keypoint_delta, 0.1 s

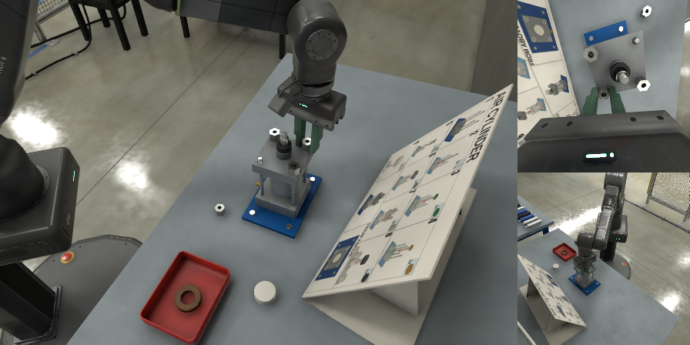R 72 504 509, 0 100 0, -81 0 58, 21. Base. Camera 660, -3 76 65, 100 4 0

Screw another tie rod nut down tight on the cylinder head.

R500500500512500491489500509 B500500500
